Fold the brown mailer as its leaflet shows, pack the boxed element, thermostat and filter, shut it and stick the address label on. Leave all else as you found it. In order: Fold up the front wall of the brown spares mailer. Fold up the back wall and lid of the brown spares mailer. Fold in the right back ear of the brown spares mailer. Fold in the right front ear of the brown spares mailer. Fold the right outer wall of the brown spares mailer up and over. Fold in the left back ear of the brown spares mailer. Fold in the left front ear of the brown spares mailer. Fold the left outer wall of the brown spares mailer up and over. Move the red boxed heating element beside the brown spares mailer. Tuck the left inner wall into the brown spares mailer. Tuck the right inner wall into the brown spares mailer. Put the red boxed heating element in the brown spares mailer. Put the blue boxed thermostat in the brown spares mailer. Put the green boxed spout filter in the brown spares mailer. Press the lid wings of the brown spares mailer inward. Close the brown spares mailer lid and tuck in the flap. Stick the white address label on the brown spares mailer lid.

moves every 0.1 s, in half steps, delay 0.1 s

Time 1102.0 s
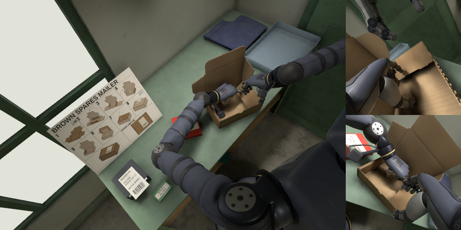C558 R554689382506600493438509578058t515510624i521583625m504583625r487583622l472586609e644639392 L539718400537590523423544453049t516497624i515409625m506456574r490460566l479461560e463669313

Rt500486501i497515501m500471480r501475488l503479498 Lt498503500
Rt500482499i495518498m501467463r502460466l506458482
Rt500485498i496513497m502477462r502468453l506459461
Rm501491473r502485464l505480456 Lt498503500
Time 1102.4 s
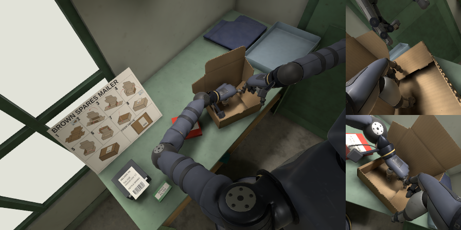C558 R554689382506600493439509578065t515496625i518600626m505553602r488554606l474559605e644639392 L539718400537590523423543453048t517496624i515409625m506456574r490460566l479461560e463669313

Rm501497488l501496474
Rm500499494l500501489 Lt499504500
Ri499499500m500500498r500501495l500500496
R506502505502488506500t500508501i499491500r500501496
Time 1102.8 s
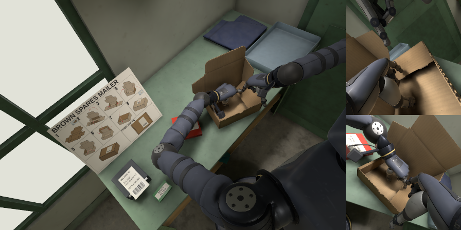C558 R554689382506600493439509578070t515488623i515602625m506543575r490539570l479539562e644639392 L539718400537590523423543453048t517496624i515409625m506456574r490460566l479461560e463669313

R514506512505470514500t500511501i500489500l500500499
R522508516508460517500t500514501i500491500
R525508516507458520500t500512500i500490500
R522508516507456520500t500511500i500495500
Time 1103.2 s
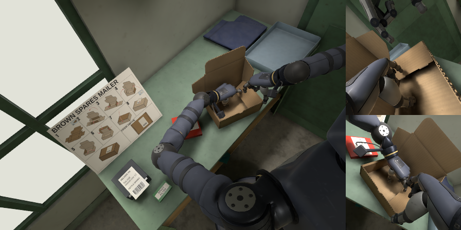C558 R557690384498600498422499563050t515502625i515590626m506544575r490540566l479539560e659639385 L539718400537590523423543453048t517496624i515409625m506456574r490460566l479461560e463669313

R521510517507456520500t500504500i500497500 Lt499505500
R521510517507458520500t500504500i500497500
R523510517507458520500t500509500i501490500m500500498r500500499l500500499
R521508517506460518500t500502500i500498500m500500499r499500500l500501500
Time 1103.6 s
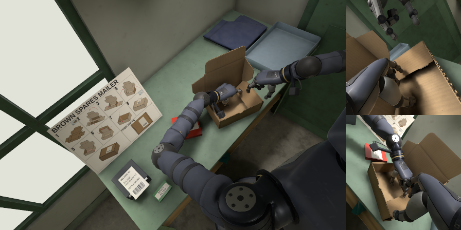C558 R561691387484599501408485535039t515510625i515583626m506544575r490540566l479539560e672637376 L539718400537590523423544453048t517496624i515409625m506456574r490460566l479461560e463669313

R518508517506464518500t501512499i501489499m500500499r500500499l500500499
R515510516507466515500t500497500i500504500m500500501r500500501l500500501
R512512516505466514500 Lt498506499i500498500
R509514516504466515500
